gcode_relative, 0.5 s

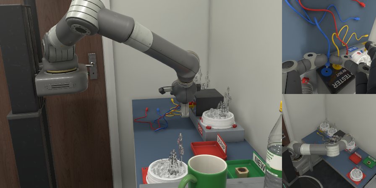R 561 -124 886, 11 58 -81, 11 80 59, 2, tips 0 -16 157, 30 94 176, 0 10 159, -30 94 176. Camera 190 -1255 1303, 16 95 -28, 98 -18 -4

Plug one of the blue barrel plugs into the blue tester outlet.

G91 G1 X4.4 Y0.8 Z-3.8 A0.1 B-0.2 C0.5 S0.0
